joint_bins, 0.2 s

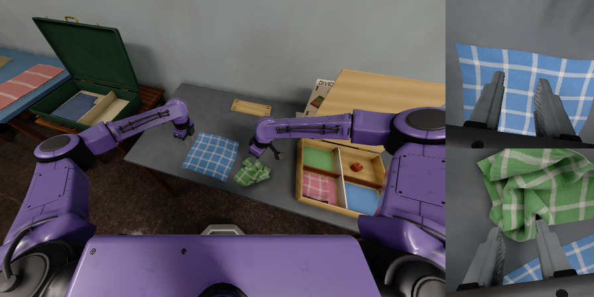R joints 104 38 54 107 -66 -73 35, 461 -158 97, -1 -1 -100, -76 65 0, 36. L joints 79 38 87 85 -69 -96 -35, 551 173 105, -1 0 -100, 92 -38 -1, 35. Torso joints 807. Base. Head 0 57. Camera 120 0 710, 54 0 -84, 0 -100 0

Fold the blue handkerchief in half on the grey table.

115 100 139 101 134 123 104 98 126 117 127 115 126 131 129 95 128 128 128 128 128 128
